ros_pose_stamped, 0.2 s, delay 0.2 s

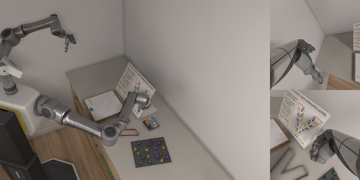R 460 -693 197, -6 28 -96, 93 -33 -15, 25, tips 15 29 133, 25 71 135, 7 71 134, -11 44 71. L 671 -54 493, 0 0 -100, -100 0 0, 104, tips 9 10 133, 25 -112 135, 6 -113 135, -11 -113 131. Base. Camera -747 -995 1547, 70 20 -68, 29 -96 1
right_pose: {position: {x: 0.4596, y: -0.6927, z: 0.1971}, orientation: {x: -0.813, y: -0.564, z: -0.053, w: 0.132}}
right_gripper: {position: 0.0253}
right_thumb: {thumb_x: 0.0152, thumb_y: 0.0294, thumb_z: 0.1332}
right_index: {index_x: 0.0253, index_y: 0.0707, index_z: 0.1347}
right_middle: {middle_x: 0.0068, middle_y: 0.0712, middle_z: 0.1342}
right_ring: {ring_x: -0.0105, ring_y: 0.0435, ring_z: 0.0706}
left_pose: {position: {x: 0.6713, y: -0.0536, z: 0.4926}, orientation: {x: -0.707, y: 0.707, z: 0.001, w: 0.000}}
left_gripper: {position: 0.1037}
left_thumb: {thumb_x: 0.0088, thumb_y: 0.0099, thumb_z: 0.1331}
left_index: {index_x: 0.0249, index_y: -0.1125, index_z: 0.1348}
left_middle: {middle_x: 0.0065, middle_y: -0.1126, middle_z: 0.1353}
left_ring: {ring_x: -0.0114, ring_y: -0.1132, ring_z: 0.1313}
base: {forward: 0.0000, left: 0.0000, turn_left: 0.000}

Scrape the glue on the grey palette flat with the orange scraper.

right_pose: {position: {x: 0.4735, y: -0.7419, z: 0.1186}, orientation: {x: -0.902, y: -0.432, z: -0.012, w: 0.020}}
right_gripper: {position: 0.0318}
right_thumb: {thumb_x: 0.0145, thumb_y: 0.0271, thumb_z: 0.1342}
right_index: {index_x: 0.0256, index_y: 0.0737, index_z: 0.1350}
right_middle: {middle_x: 0.0069, middle_y: 0.0740, middle_z: 0.1347}
right_ring: {ring_x: -0.0100, ring_y: 0.0432, ring_z: 0.0714}
left_pose: {position: {x: 0.6715, y: -0.0536, z: 0.4926}, orientation: {x: -0.707, y: 0.707, z: 0.001, w: 0.000}}
base: {forward: 0.0000, left: 0.0000, turn_left: 0.001}
